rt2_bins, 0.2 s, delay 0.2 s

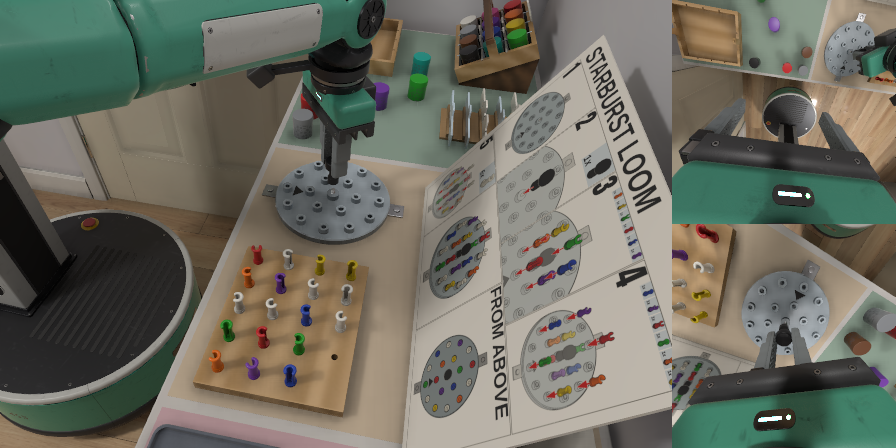R 660 -57 880, 0 0 -100, -61 79 0, 22. L 551 157 1119, 0 0 -100, 0 -100 0, 110. Camera 757 -556 1302, -12 67 -73, 98 22 4

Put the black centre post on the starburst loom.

0 128 128 128 129 128 130 255 128 128 128 128 128 128 0
